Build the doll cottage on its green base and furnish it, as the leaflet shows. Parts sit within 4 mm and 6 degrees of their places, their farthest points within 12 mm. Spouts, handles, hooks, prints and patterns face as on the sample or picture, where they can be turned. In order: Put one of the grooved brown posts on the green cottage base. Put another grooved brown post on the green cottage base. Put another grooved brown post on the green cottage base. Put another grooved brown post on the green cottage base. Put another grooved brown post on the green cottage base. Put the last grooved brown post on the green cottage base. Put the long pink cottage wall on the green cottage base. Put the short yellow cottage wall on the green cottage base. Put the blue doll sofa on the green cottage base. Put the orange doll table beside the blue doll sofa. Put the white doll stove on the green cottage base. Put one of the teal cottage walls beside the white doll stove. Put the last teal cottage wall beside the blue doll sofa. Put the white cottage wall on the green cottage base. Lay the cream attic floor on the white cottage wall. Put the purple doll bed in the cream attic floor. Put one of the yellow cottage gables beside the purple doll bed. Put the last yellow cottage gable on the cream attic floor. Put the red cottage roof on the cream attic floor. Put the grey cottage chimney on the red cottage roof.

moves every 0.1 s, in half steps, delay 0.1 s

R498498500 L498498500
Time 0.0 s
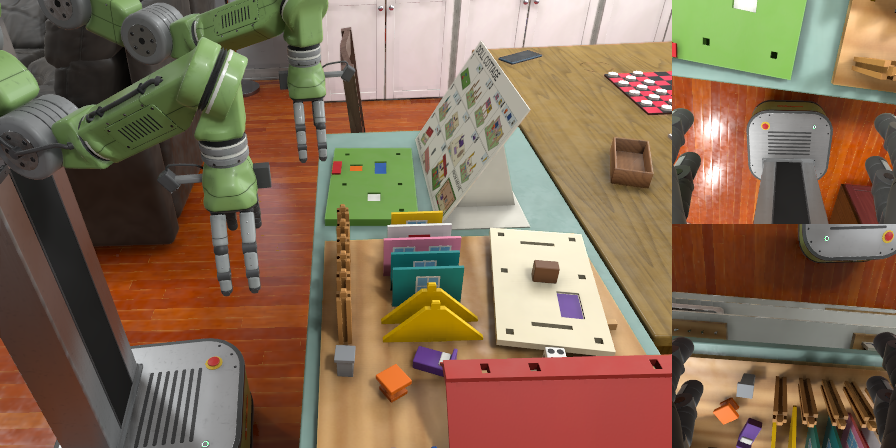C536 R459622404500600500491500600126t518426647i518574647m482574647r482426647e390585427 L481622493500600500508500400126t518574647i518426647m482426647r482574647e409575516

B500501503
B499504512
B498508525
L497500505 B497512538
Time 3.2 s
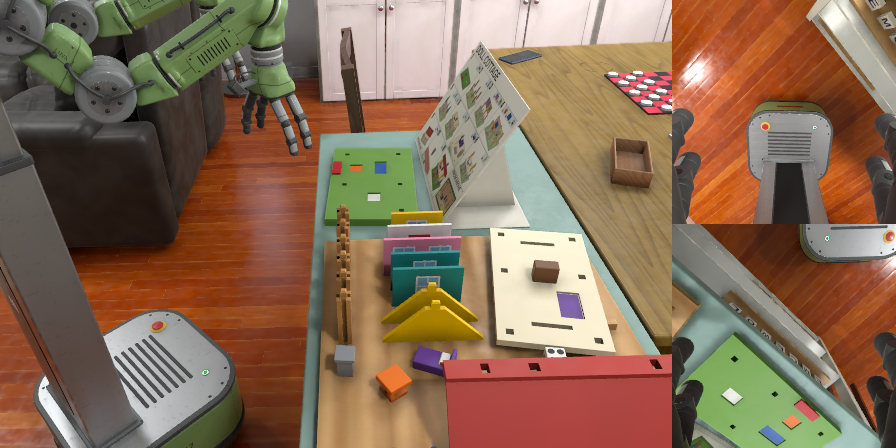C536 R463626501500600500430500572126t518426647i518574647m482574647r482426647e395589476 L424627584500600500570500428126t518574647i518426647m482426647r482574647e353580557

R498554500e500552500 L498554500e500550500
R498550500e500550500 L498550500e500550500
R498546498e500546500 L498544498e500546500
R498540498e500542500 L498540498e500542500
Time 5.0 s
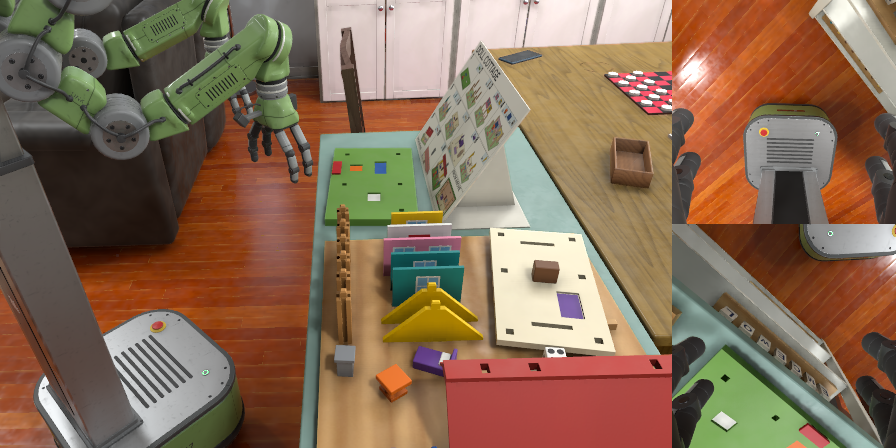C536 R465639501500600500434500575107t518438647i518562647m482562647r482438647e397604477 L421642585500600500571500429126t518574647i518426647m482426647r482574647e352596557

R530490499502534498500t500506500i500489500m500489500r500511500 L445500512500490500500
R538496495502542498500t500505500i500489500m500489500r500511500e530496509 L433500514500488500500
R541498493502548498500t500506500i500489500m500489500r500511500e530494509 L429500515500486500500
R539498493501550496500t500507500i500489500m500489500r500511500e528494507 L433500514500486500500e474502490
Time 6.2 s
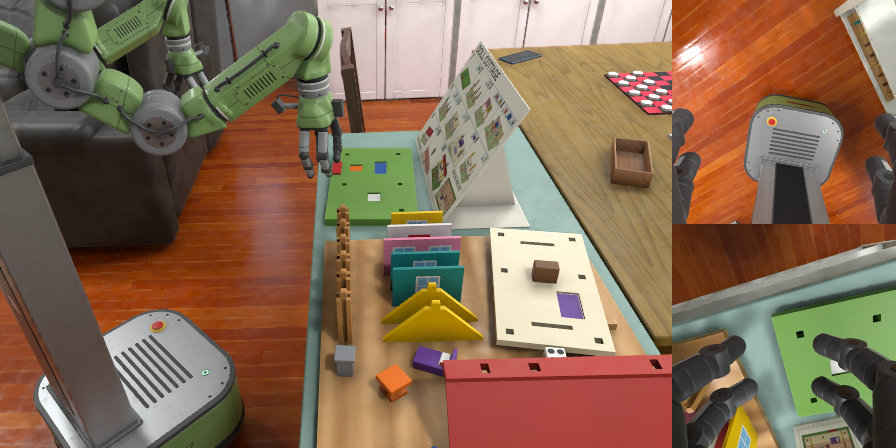C536 R488638493506600498537500593044t518468646i518528646m482528646r482472646e415605480 L399642590500600500581500441126t518574647i518426647m482426647r482574647e334597551

R519498470497550496500t500502500i500499500m500499500r500501500
R517498469497550496500t500504501
R517498469497550496500
R514498467497550496500
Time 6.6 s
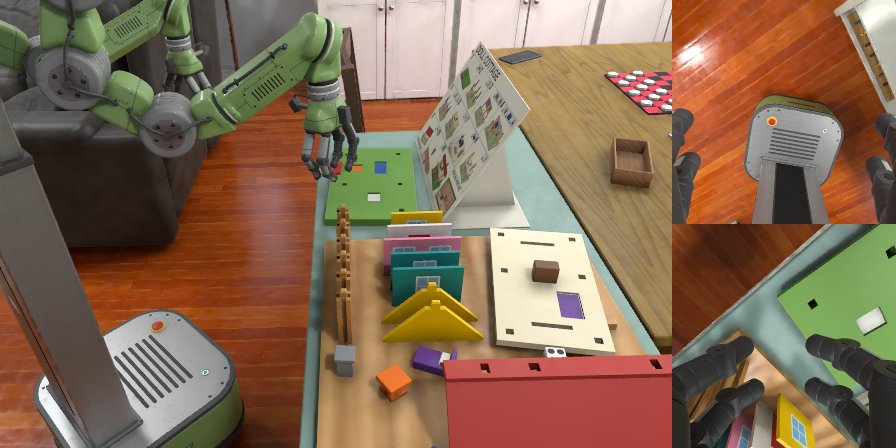C536 R492638487507600494569500572038t518472647i518526646m482526646r482474646e419607480 L399642590500600500581500441126t518574647i518426647m482426647r482574647e334597551

R510500464498552498500
R507498460498550498500
R507498458498550498500r500499500
R504498457498550498500
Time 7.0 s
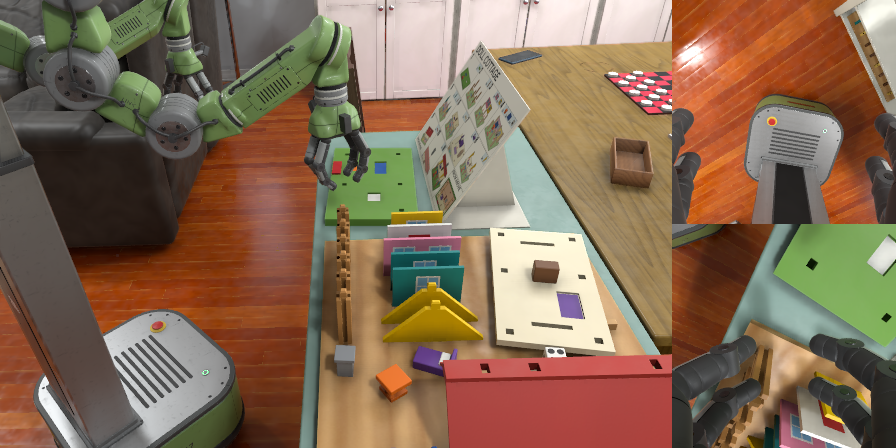C536 R495638478505599490591500540038t518473647i518527646m482527646r482473646e422606478 L399642590500600500581500441126t518574647i518426647m482426647r482574647e334597551

R500498457496548499500
R499498462496542499500
R498498468498534498500
R498500476498524500500
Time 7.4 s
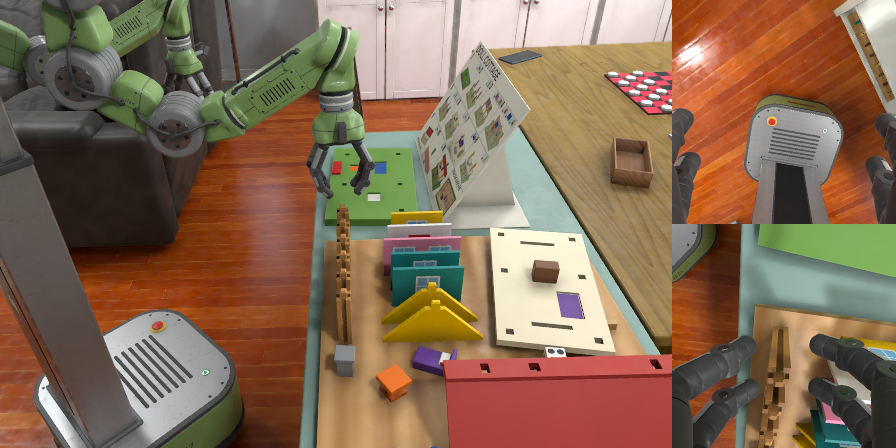C536 R495638470501599487600500509038t518473647i518527646m482527646r482473646e423605477 L399642590500600500581500441126t518574647i518426647m482426647r482574647e334597551

R498504486498512500500
R497506494
R498502498500502498500
hold
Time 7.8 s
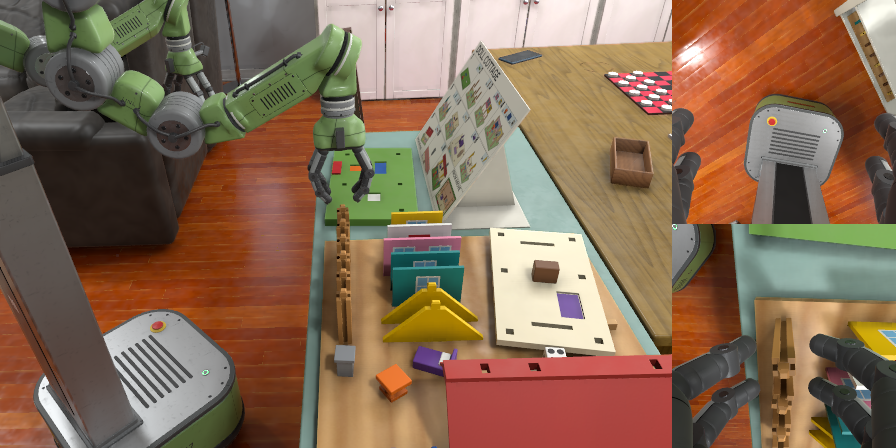C536 R495639468500599486600500503038t518473647i518527646m482527646r482473646e423605476 L399642590500600500581500441126t518574647i518426647m482426647r482574647e334597551

R498498500
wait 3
R496498499 L496498501
hold
hold
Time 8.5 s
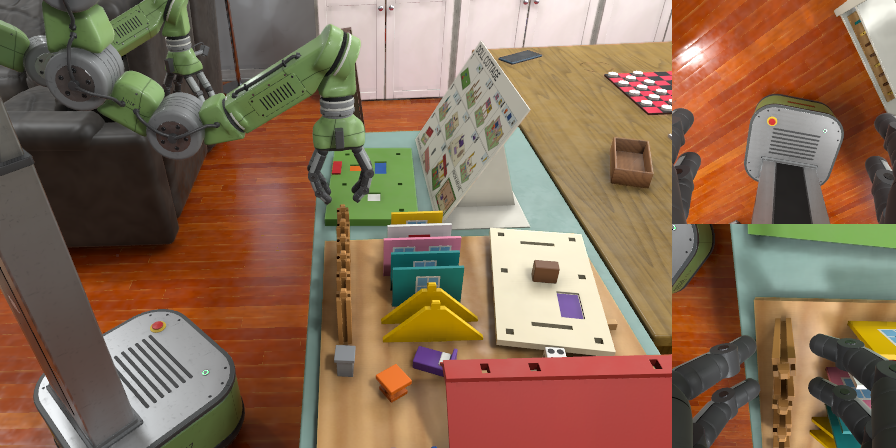C536 R495639468501599486600500503038t518473647i518527646m482527646r482473646e423606476 L398642590500600500581500441126t518574647i518426647m482426647r482574647e334597551

Rt500501499
R498502500500498500500t500506499i500496500m500496500r500505500 L498500498
R498508500500496502500t500505500
R498514500t500504500i500495500m500495500e498504500
R498518498500498500500t500504500i500496500m500496500r500505500e494504499
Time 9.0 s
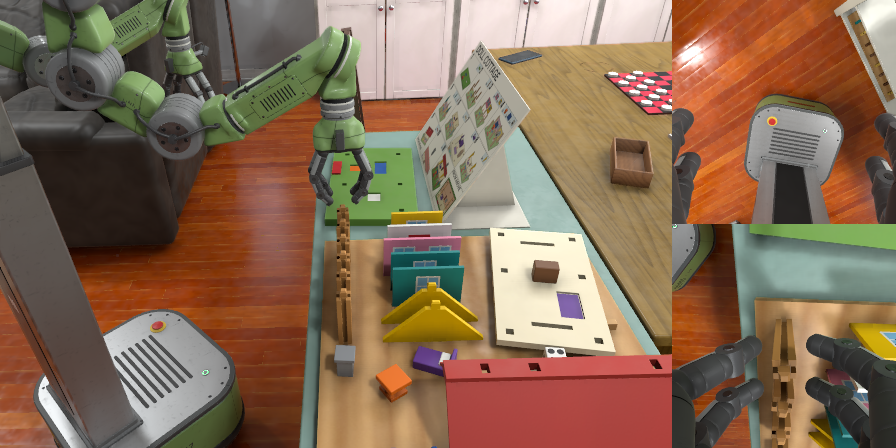C536 R495641468500599486600501505029t518478646i518523646m482523646r482477646e423606476 L398642590500600500581500441126t518574647i518426647m482426647r482574647e334597551

R498514498t500505500i500496500m500496500r500504500e494504499
R498508500i500496500m500496500r500504500e496502501
R496504501t500504500i500496500m500496500r500504500e496500501
Rt500504500i500496500m500496500r500504500e500500500
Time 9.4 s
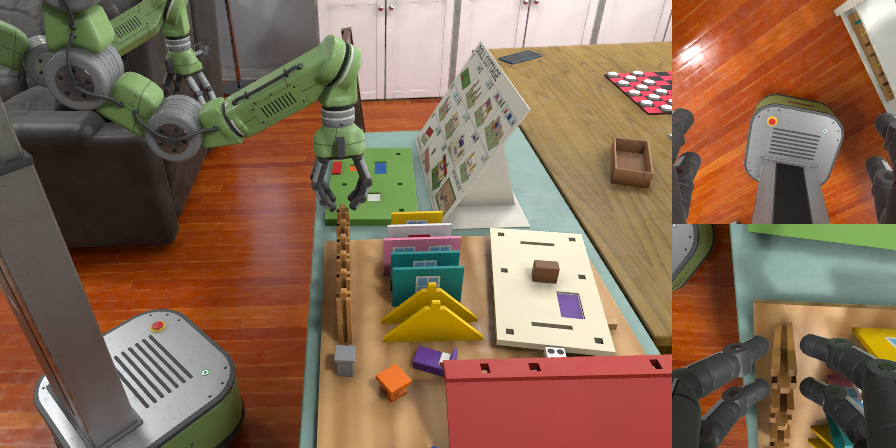C536 R495643468500599486600501505019t518483646i518519646m482519646r482481646e422607476 L398642590500600500581500441126t518574647i518426647m482426647r482574647e334597551

Rt500504500i500496500m500496500r500504500
Rt500504500i500496500m500496500r500504500
Rt500504500i500496500m500496500r500504500
Rt500504500i500496500m500496500r500504500
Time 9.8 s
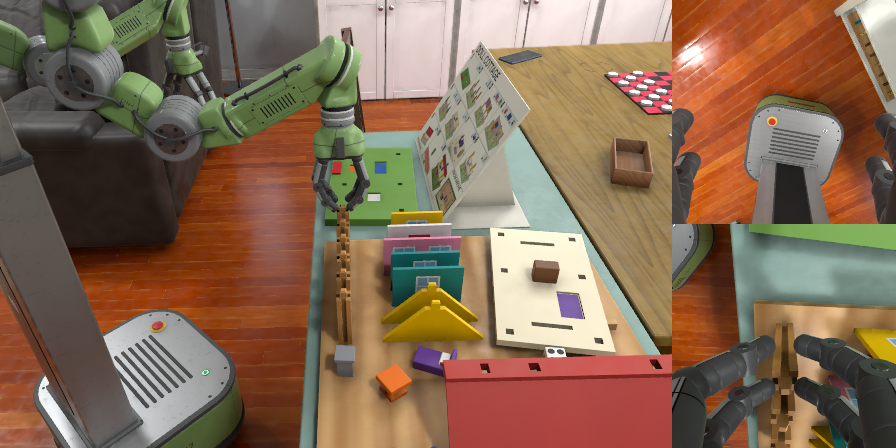C536 R495643468500599486600501505010t518488646i518514646m482514646r482486646e422607476 L398642590500600500581500441126t518574647i518426647m482426647r482574647e334597551

Rt500504500i500495500m500495500r500505500
Rt500504500i500495500m500495500r500505500
Rt500504500i500495500m500500499r500500499
Rt500504500i500495500m500500499r500500499
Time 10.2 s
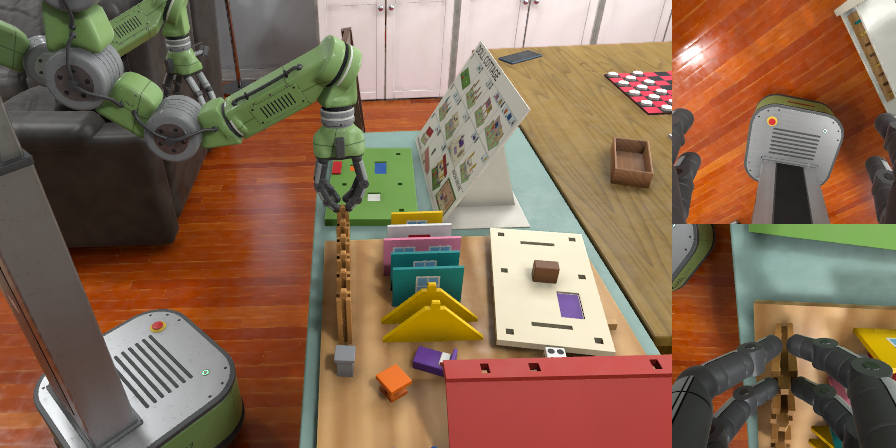C536 R495643468500599486600500505000t518493646i518509647m482512647r482488647e422607476 L398642590500600500581500441126t518574647i518426647m482426647r482574647e334597551

Rt500501500i500498500m500498499r500502499
Rt500503499i500495498m500492498r500508498
Rt500507496i500488494m500485495r500515495
R498496500t500512493i500482490m500478490r500522490
R498490500t500506497i500490495m500486494r500514494
R498478500t500500499i500498499m500493497r500507497
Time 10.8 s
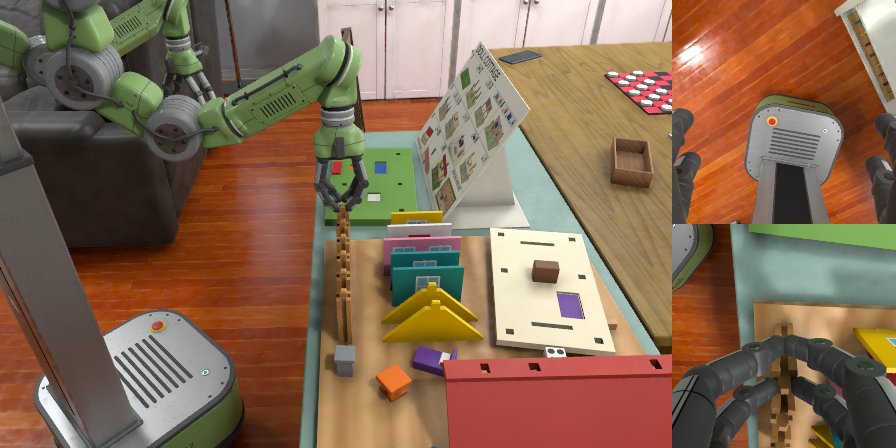C536 R495643468500599486600500505000t518495646i518506646m482512647r482488647e422606476 L398642590500600500581500441126t518574647i518426647m482426647r482574647e334597551

R498464500i500499499
R501464508500496500500
R506476521500490500500
R511488541500482500500
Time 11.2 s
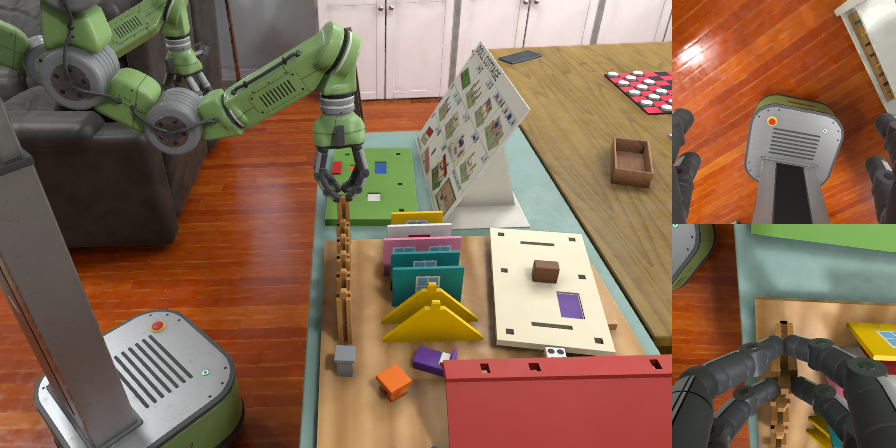C536 R495637469501599486600500508000t518493645i518507646m482512647r482488647e423602477 L398642590500600500581500441126t518574647i518426647m482426647r482574647e334597551

R520494566500470500500
R528496588500460500500
R533498606500454500500i500497499
R537498615502450498500
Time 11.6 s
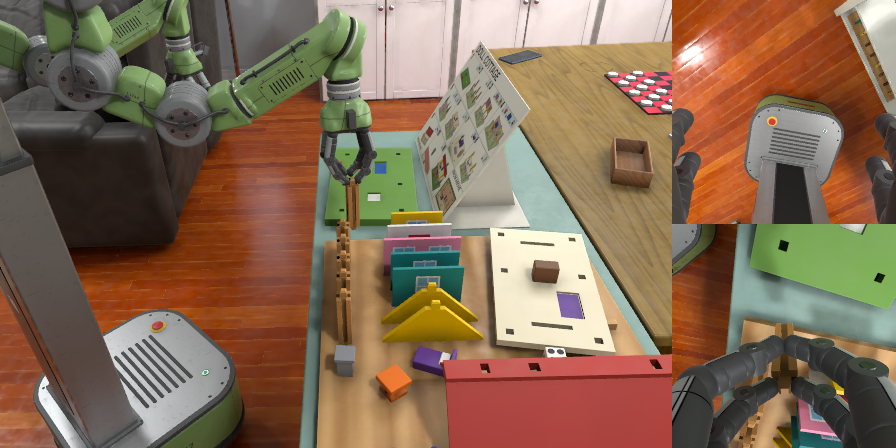C536 R501636485504599486595501532000t518493645i518507646m482512647r482488647e429601483 L399642590500600500581500441126t518574647i518426647m482426647r482574647e334597551

R537498617502448498500t500502500
R537498617502448500500
R537498617502448500500
R538496619502446498500
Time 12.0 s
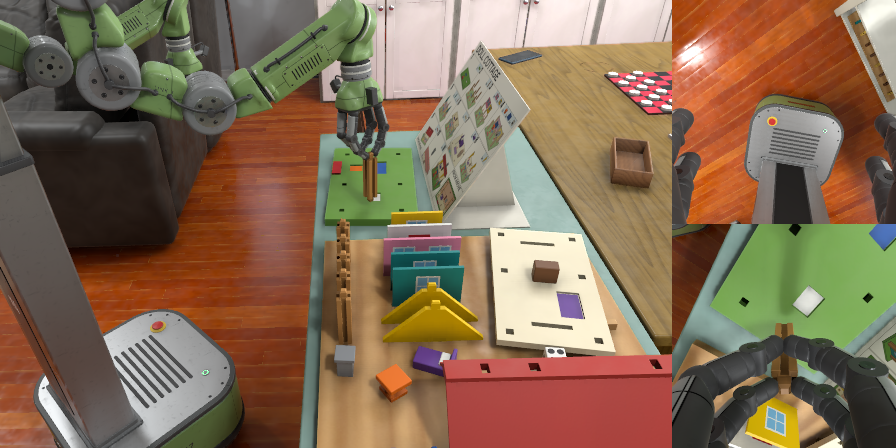C536 R510636511508599489576501565000t518494646i518507646m482512647r482488647e438599493 L398642590500600500581500441126t518574647i518426647m482426647r482574647e334597551

R540496619502446498500t500502499
R540496619502446498500
R539496617504448499500
R536496611504450499500
